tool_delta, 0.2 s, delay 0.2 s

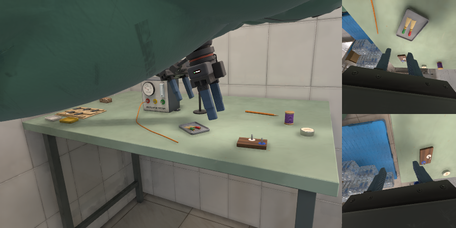R 103 163 581, 24 96 -11, 41 0 91, 68. L 37 168 805, 29 87 -41, 82 0 57, 40. Camera 294, -2 27 96, 100 6 0

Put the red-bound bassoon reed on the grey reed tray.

done
